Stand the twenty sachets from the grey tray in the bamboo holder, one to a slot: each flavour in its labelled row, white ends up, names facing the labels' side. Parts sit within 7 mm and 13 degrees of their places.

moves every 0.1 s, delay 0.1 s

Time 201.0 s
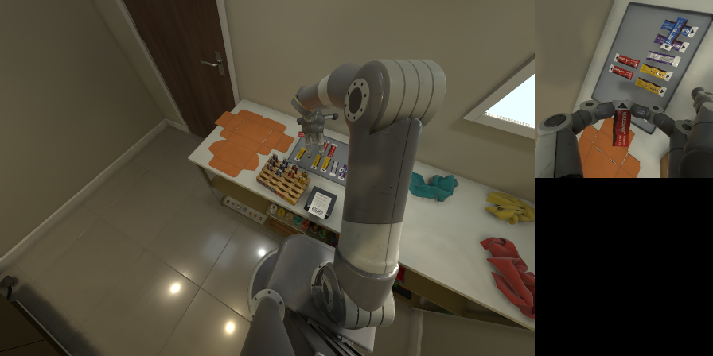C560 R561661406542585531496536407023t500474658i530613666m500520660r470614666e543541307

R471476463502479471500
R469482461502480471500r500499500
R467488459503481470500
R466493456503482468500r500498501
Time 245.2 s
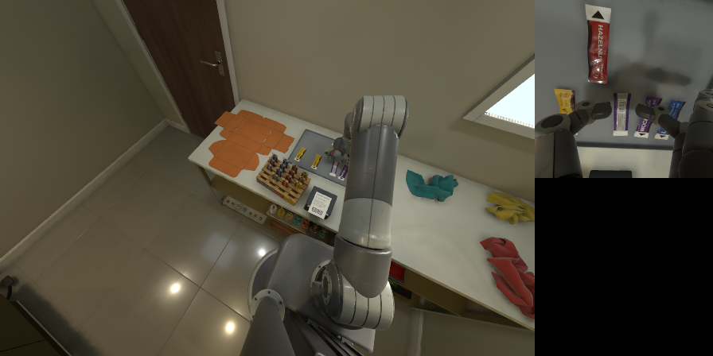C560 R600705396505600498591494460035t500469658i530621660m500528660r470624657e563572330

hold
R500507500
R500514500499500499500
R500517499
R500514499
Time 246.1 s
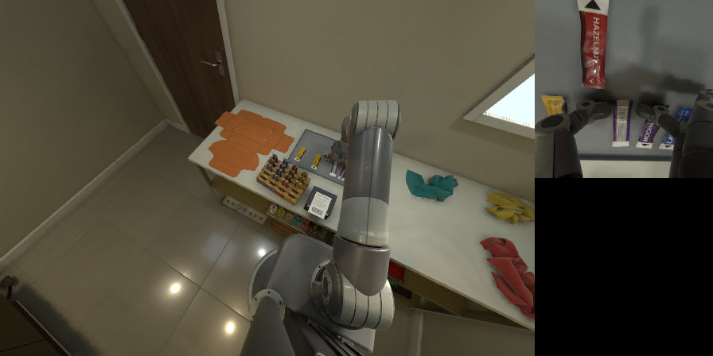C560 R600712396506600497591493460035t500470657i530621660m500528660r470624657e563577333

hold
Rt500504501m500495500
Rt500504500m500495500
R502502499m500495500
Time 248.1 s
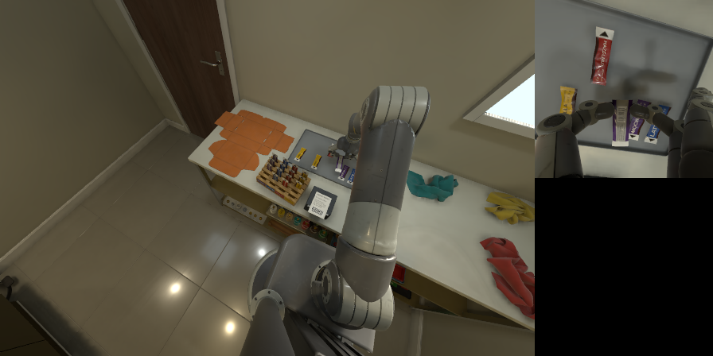C560 R605696398511597521596495472022t500474658i530614666m500519660r470614666e567559321

R515485504520489494500
R513489504518491496500
R513492504517493497500
R514494504516495497500
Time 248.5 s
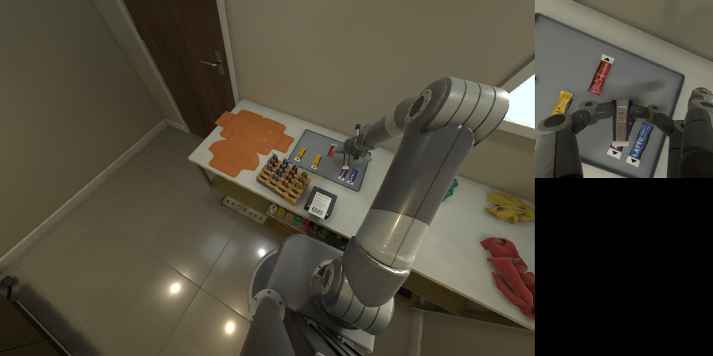C560 R610691400513588546599494484022t500474658i530614666m500519660r470614666e578553312

R513495505516495498500
R514495506517496499500e553515473
R517495506519497499500e554522472
R517497507523497500500e558533471
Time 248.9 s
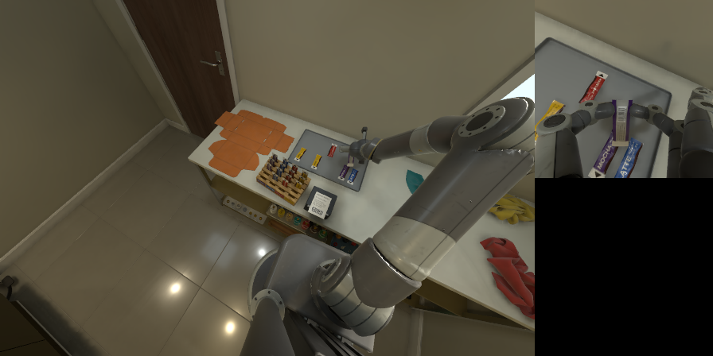C560 R617687403513571569599492489022t500474658i530614666m500519660r470614666e604558298

R520497508527499501500e561546470
R520498508529501501500
R520498508529503501500e546559480
R518499508528504501500e535563487
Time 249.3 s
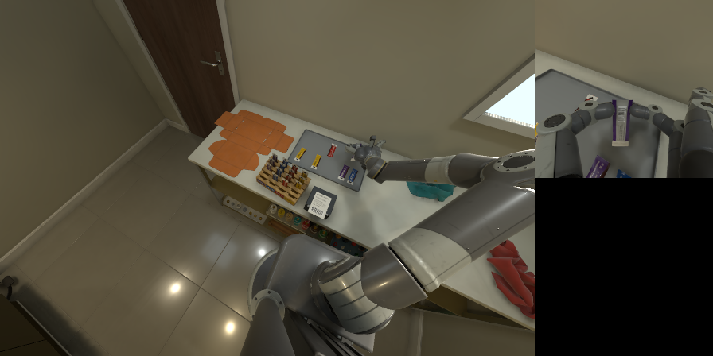C560 R626685408514538591599497486023t500474658i530614666m500519660r470614666e626578288

R517502509528505500500e529571491
R519504508526507499500e522572493
R517510506518506498500e513559496
R512515505510504498500
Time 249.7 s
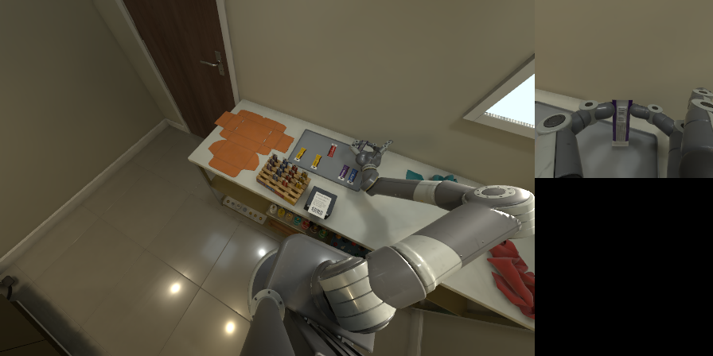C560 R634685411523504597597500477023t500474658i530614666m500519660r470614666e635605284

R506516503
R502514499501501499500
R499509493499501500500
R497507489498500501500
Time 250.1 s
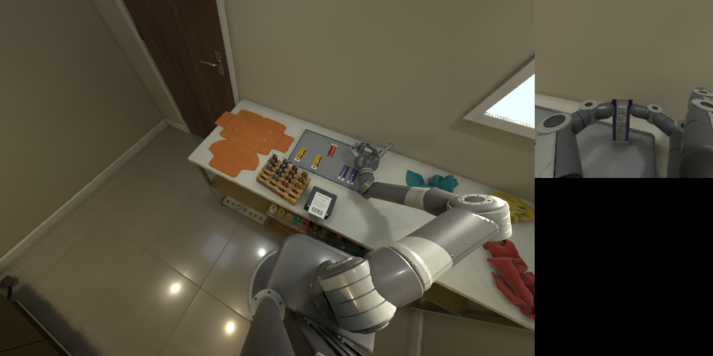C560 R635690411525500597597500475023t500473658i530614666m500520661r470614666e636612285

R497508484494500501500
R496510482490500502500
R495511482485500502500
R496511484480500502500
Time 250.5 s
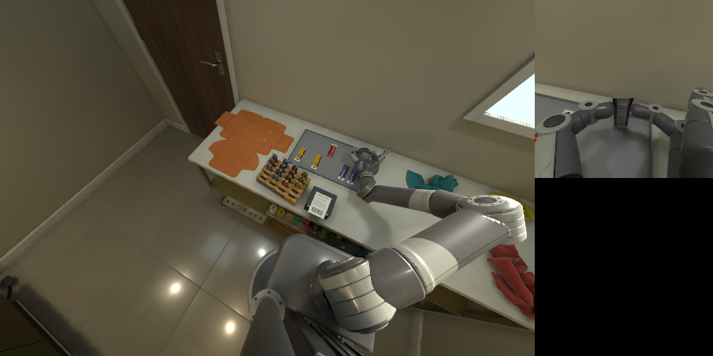C560 R634694404525511596597499475024t500473658i530614666m500520661r470614666e637608282

R496511487474501504500
R497513488470501504500
R497512491469501504500
R498510493469502505500
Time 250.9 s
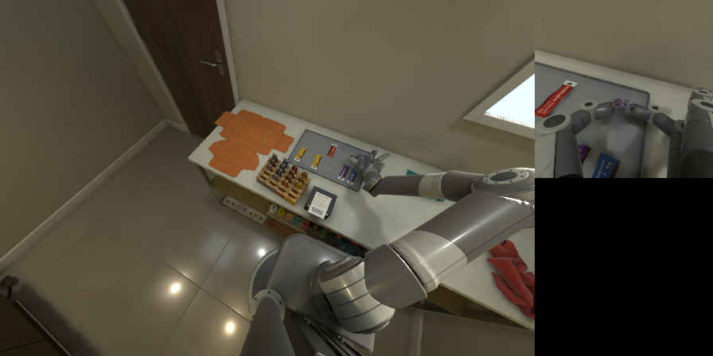C560 R633701397523553582597494476023t500473658i530614666m500520661r470614666e625580291

R498508495471502505500
R498506496473502505500t500502499
R499505498477502505500t500502500
R499504500480502505500
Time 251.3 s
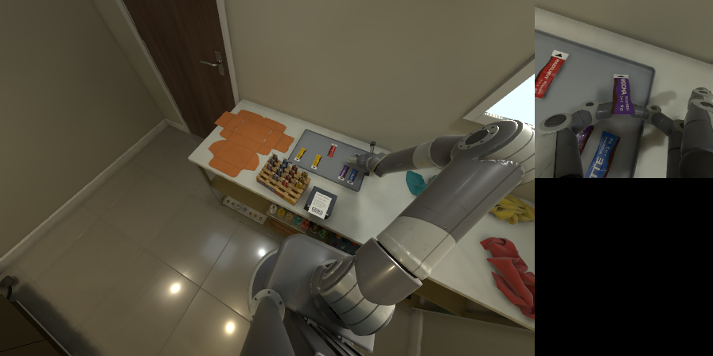C560 R632705395520579558597493476019t500475657i530614666m500517660r470614666e610567302

R499504499481502504500
R498504499481501504500t500501500
R498506500479501504500m500501500r500500499
R500508500477502505500i500505496r500502499e470524531
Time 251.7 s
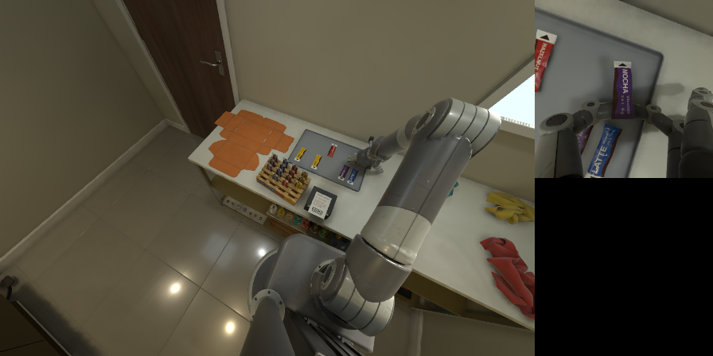C560 R631708393514593533597494476018t500476657i530614666m500517659r470614666e592565315

R500506500477502505500i500506495r500504497e480530527
R500504499479502504500i500506495r500504497
R499501500486501502500i500505495m500501500r500504496
Ri500505495r500507494
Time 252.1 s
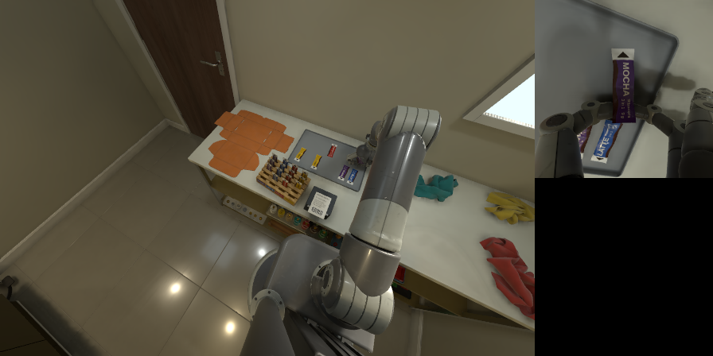C560 R631710392507600501597493475018t500477658i530617663m500518660r470615665e582579328

hold
Rm500499500
Ri500503498r500503497
R499500497t500499500m500501500r500503497
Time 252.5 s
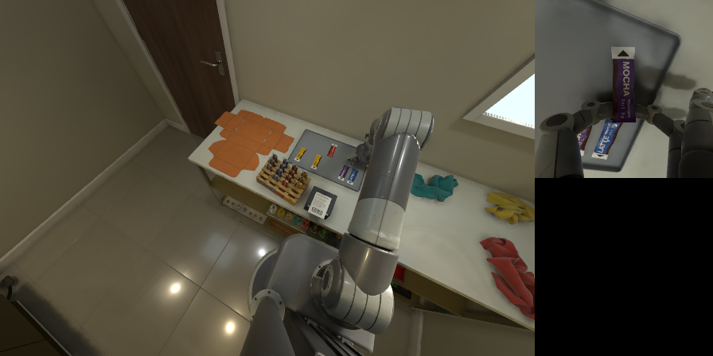C560 R631710392508600500597493475018t500477657i530617664m500518660r470618663e582580329

R498500492t500496500i500505496m500505500
R496494485t500494500i500506495m500509500r500504497
R495488479t500494500i500505495m500508500
R499479495499503502500r500505496
